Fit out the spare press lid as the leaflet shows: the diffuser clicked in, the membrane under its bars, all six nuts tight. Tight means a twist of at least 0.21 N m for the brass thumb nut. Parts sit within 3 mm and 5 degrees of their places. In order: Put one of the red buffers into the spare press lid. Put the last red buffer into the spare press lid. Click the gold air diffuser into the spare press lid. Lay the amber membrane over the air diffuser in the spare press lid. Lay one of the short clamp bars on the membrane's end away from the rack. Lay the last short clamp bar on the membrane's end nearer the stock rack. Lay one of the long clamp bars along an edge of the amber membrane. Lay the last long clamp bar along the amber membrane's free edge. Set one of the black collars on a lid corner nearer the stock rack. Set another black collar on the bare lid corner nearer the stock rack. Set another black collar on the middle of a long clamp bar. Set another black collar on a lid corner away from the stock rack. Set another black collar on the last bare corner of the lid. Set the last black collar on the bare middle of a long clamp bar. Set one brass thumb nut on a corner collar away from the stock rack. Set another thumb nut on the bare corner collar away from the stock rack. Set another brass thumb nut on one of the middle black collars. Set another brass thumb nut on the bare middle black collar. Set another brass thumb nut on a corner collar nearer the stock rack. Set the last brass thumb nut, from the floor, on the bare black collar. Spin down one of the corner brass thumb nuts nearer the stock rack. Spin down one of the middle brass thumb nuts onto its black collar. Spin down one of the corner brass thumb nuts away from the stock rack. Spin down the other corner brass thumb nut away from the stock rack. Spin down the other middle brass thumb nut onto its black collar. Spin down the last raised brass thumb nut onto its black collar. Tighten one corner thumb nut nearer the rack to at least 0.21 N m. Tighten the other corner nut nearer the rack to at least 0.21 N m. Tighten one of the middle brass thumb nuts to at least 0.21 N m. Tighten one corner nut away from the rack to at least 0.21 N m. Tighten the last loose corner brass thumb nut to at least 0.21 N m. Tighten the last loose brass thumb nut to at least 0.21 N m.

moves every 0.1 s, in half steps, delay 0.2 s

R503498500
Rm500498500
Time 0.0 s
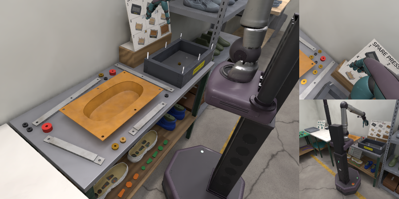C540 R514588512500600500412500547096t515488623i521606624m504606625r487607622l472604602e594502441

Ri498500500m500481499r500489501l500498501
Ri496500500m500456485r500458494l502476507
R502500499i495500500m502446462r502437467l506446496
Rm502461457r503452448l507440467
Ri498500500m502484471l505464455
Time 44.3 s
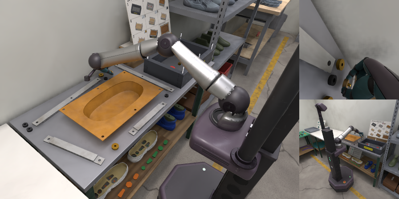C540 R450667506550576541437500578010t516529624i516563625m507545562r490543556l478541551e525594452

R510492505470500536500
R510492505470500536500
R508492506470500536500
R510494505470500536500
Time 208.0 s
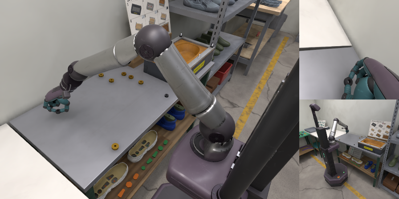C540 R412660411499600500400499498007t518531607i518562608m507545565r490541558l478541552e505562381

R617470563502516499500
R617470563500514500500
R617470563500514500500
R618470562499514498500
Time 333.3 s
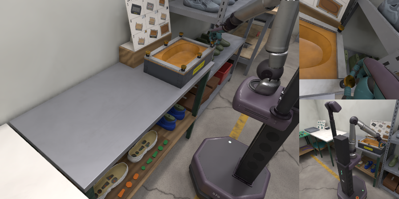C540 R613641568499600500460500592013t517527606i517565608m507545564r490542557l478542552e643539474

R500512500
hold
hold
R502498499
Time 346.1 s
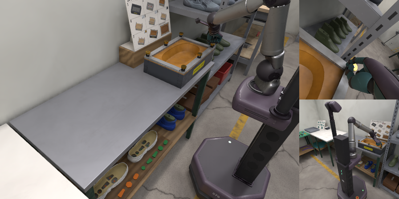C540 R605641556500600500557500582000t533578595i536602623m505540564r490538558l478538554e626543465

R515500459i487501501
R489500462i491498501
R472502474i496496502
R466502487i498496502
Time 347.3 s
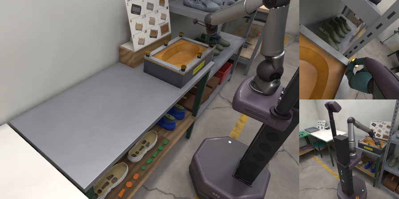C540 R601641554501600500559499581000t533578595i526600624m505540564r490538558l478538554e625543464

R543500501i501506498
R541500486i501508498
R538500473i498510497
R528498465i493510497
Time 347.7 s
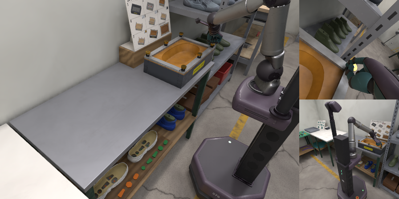C540 R605642556500600500557500582000t533578595i536601623m505540564r490538558l478538554e626543465

R513500460i489504500
R492500462i489498502
R478502471i493495503
R479502481i495493503
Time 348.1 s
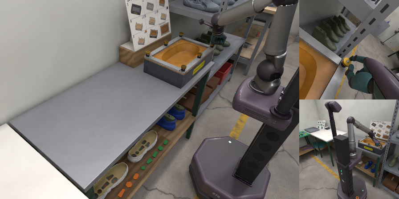C540 R610641551500600500558500581000t533578595i532622616m505540564r490538558l478538554e632541464

Ri498492504
Ri500491504
Ri502492504
Ri503493503
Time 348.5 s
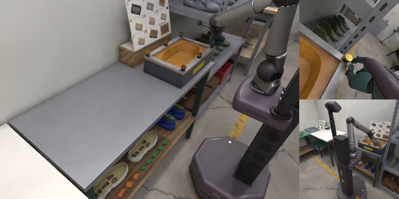C540 R607642548500600500559500580000t533578595i523616618m505540564r490538558l478538554e632541462

R498498501i503492503
R487500503i504492503
R477500507i504493503
R476500515i503502500
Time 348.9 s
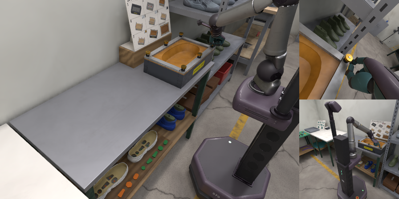C540 R606641548500600500559500581000t533578595i525608622m505540564r490538558l478538554e632541462

R481500524i502504498
R493500532i501504498
R503498534i500503499
R519498531
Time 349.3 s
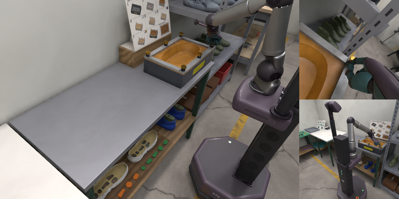C540 R602642551500600500559500581000t533578595i528605623m505540564r490538558l478538554e627542463

R529498525i500506498
R537498513
R543498501i498507498
R541498486i498508497
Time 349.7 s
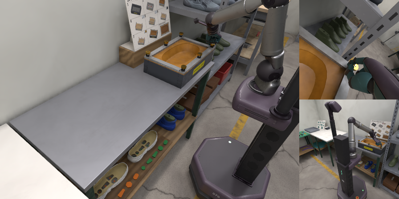C540 R603642556500600500558500581000t533578595i531605623m505540564r490538558l478538554e625543465

R535500473i494504498
R517500464i495501500
R503502463i494496502
R487500466i497494503
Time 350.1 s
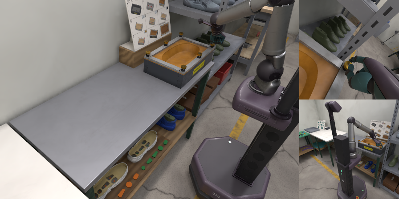C540 R609641554500600500558500581000t533578595i531617618m505540564r490538558l478538554e629541465

R476500475i499496502
R468500488i500495502
R466500500i502495502
R469500513i504494502
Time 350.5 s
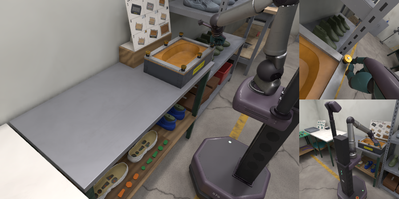C540 R607642549500600500559500581000t533578595i524614620m505540564r490538558l478538554e632541463

R473500523i507495502
R485500523i507499500
hold
Ri503502499
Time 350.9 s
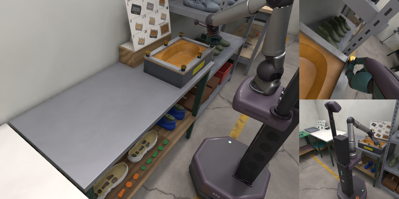C540 R602642551500600500559500581000t533578595i527606623m505540564r490538558l478538554e627542463

R503498500i502502499
Ri501503499
hold
Ri500503499
Ri500504499
R504498502i499505499
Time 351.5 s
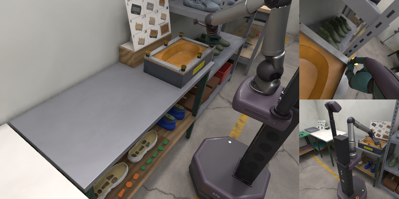C540 R601642552500600500559500581000t533578595i530607622m505540564r490538558l478538554e626543464

Ri499504499
Ri499505498
Ri499505498
hold
Ri499506498
R496494498i498506498
R484484493
R474474475500498500500i498506497
R470472447500494500500i500501499
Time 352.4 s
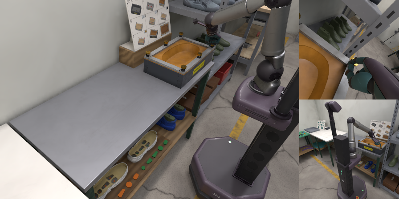C540 R601641552500600500559500581000t533578595i529610621m505540564r490538558l478538554e626543464

R471478417500488500500i501497501
R473488394500482500500i501496502
R474496383500480500500
R473502379500480500500
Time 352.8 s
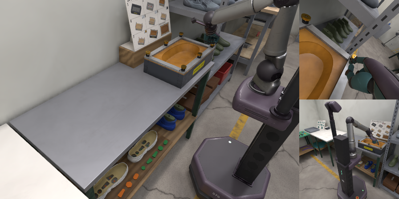C540 R595637542500600500555500584000t533578595i528612620m505540564r490538558l478538554e632541461

R474504380498480501500
R474506380498478501500
R477512396498482501500
R478526424499486498500
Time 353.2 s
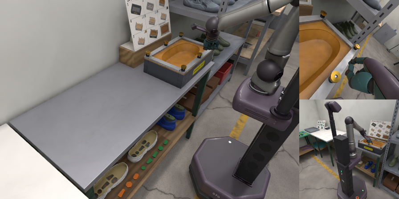C540 R590637520500600501544499590000t533578595i529610621m505540564r490538558l478538554e646538461

R475528455499492498500
R468520480
R462508493
R463500500
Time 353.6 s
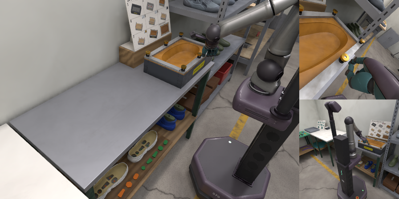C540 R585641508501600501537499593000t533578595i529610622m505540564r490538558l478538554e648538461

R465498506
R469498516
R475500526i504502499
R487498534
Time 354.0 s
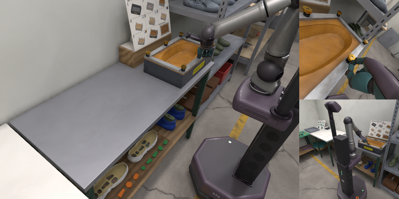C540 R579642507500600500537499593000t533578595i526607622m505540564r490538558l478538554e640539457

R501498536i503504498
R516498534i502505498
R528498526i500506498
R537500519i500507497
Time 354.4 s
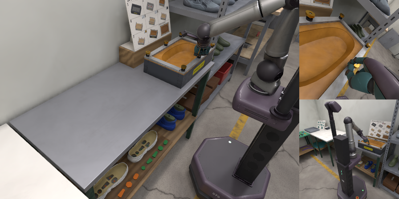C540 R576642512500600500536500593000t533578595i531606622m505540564r490538558l478538554e636540456

R541500505
R539498490i497503499
R530498477i496502500
R520498468i495496502
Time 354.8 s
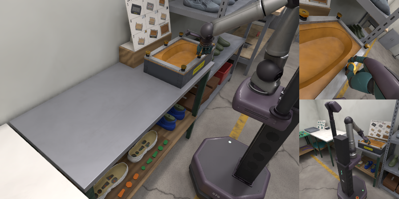C540 R581642515500600500535500594000t533578595i535615618m505540564r490538558l478538554e639539458

R506500464i494494503
R491500465i495492504
R484500472i498490504
Ri499490504
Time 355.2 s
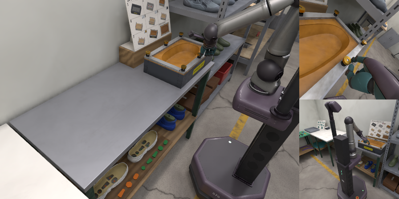C540 R584641510500600500537499593000t533578595i527618617m505540564r490538558l478538554e644539459

hold
Ri501495502
Ri503499501
Ri503502500
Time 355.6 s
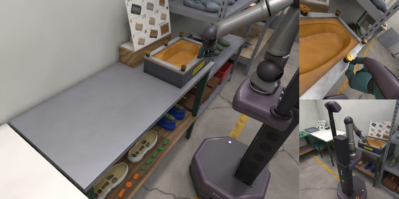C540 R582642507500600500537499593000t533578595i525608622m505540564r490538558l478538554e643539458

R496500501i503503499
R483500501
R474500506e470506481
R470498515i503503498
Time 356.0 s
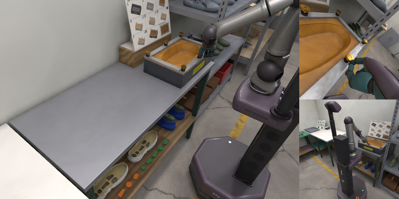C540 R581642507500600500537500593000t533578595i527608622m505540564r490538558l478538554e643539458

R477498525i504504498
R487498534
R500500537i504508498
R516500537i502509497
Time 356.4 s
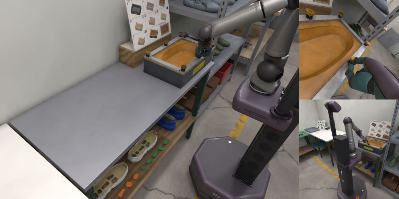C540 R577641509500600500536500593000t533578595i528605623m505540564r490538558l478538554e638540455

R528498526
R536498517i499505498
R539498503
R538498489i498501500
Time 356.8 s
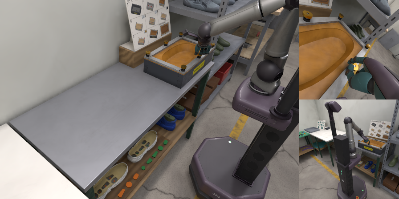C540 R578642515500600500536500593000t533578595i533612620m505540564r490538558l478538554e637540456

R530500477i497498501
R520500468i496497501
R504500465i495495502
R490500464i495493504
